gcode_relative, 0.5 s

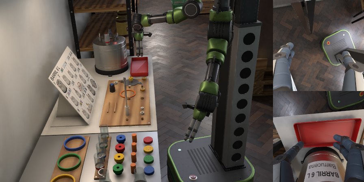R 326 -449 109, -1 -1 -100, 19 98 -1, 80, tips 0 -49 145, 12 48 147, -12 48 146. L 240 339 12, 21 -27 -94, -52 -84 12, 126, tips 0 75 145, 12 -74 147, -12 -74 147. Base. Camera 670 1498 868, -14 -87 -47, -98 19 -6

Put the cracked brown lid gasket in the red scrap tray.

T1 G91 G1 X4.6 Y-1.6 Z65.3 A0.0 B0.1 C6.1 S107.7
T1 M100 (thumb) 0.0 -14.3 0.0
T1 M100 (index) 0.0 14.0 0.0
T1 M100 (middle) 0.0 13.9 0.0
